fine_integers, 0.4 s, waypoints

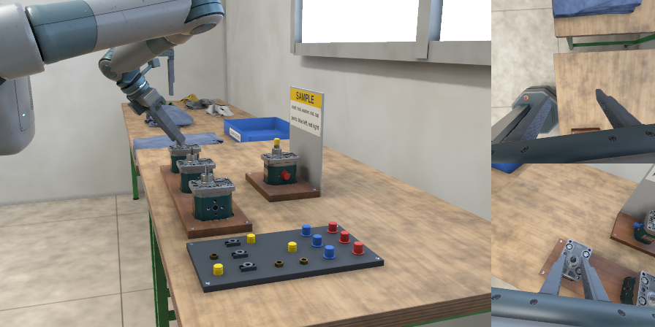R 475 188 117, 57 18 -80, 30 -95 0, 32. L 449 493 213, 0 1 -100, 99 10 0, 95. Base. Camera 310 -1114 368, 26 93 -25, 96 -27 -1
47492,18843,11686,-28586,-4400,-9532,3224,44948,49275,21313,-20996,-23268,-76,9475,0,0,0

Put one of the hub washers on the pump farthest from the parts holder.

47586,14734,18804,-29510,-3986,-7676,3224,44939,49259,21327,-20996,-23270,-79,9475,0,-16,-2
